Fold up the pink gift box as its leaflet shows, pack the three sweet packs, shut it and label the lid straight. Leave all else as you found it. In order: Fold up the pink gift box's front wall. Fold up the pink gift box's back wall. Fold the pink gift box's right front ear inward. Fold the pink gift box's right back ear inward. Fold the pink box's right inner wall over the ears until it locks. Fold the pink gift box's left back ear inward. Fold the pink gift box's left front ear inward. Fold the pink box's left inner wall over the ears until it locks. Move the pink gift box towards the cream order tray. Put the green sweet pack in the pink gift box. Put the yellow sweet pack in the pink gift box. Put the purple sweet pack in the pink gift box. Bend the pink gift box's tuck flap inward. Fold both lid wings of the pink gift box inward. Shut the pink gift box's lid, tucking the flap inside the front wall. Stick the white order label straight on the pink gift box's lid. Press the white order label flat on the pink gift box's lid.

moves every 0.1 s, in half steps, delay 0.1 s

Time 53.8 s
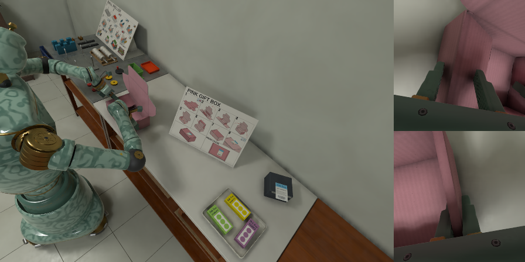C550 R454738446532591527565499424009e467694365 L419731486550585515565475428038e328695503

L498546500525502536495
L497532503514502521500
L496518501
L490508508
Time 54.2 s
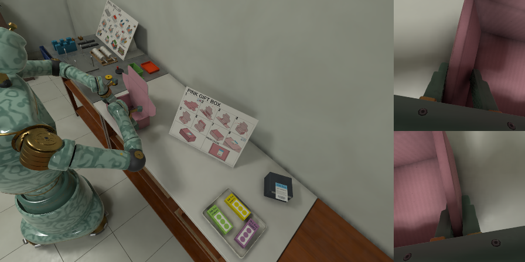C550 R454738446532591527565499424009e467694366 L419738486532590529567500426033e336695501

L487500514
hold
L497498505500500502500
hold
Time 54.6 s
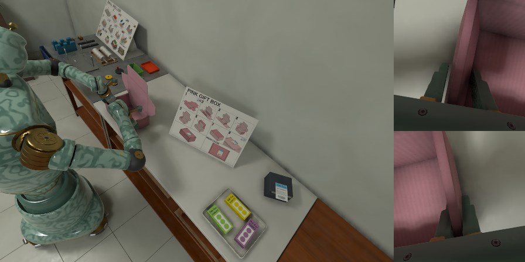C550 R454738446531591528566500425009e467694366 L417738488533590528566499425033e334695502

hold
R500500500500500500500 L500500500500500500500
hold
hold
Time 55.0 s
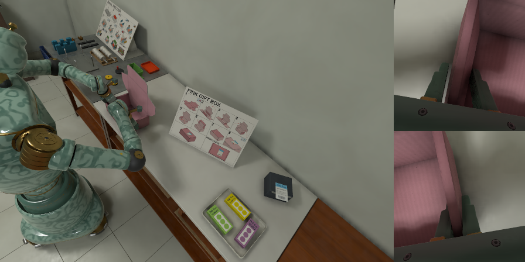C550 R454738446531591527566500424009e467694366 L418738488532590528567499425032e334695502

hold
hold
R500500498 L495498503502500500468
R503500497500500498500 L492498507502500502500
hold
